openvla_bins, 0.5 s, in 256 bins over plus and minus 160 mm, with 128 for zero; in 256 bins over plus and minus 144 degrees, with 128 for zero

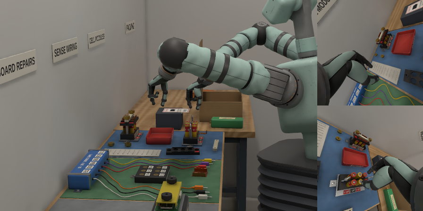R 138 4 2068, 1 98 21, -66 -15 74, 14, tips 13 21 104, 13 58 105, 5 37 61. L -3 -10 1906, 2 98 21, 79 11 -60, 16, tips 12 -19 104, 13 -59 105, 5 -36 62. Base. Camera 588, -2 -98 -21

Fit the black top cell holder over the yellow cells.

129 128 129 128 128 128 44 128 128 128 128 128 128 128 127 129 129 128 129 128 128 128 51 128 128 128 128 128 128 128 128 128 126 128 132
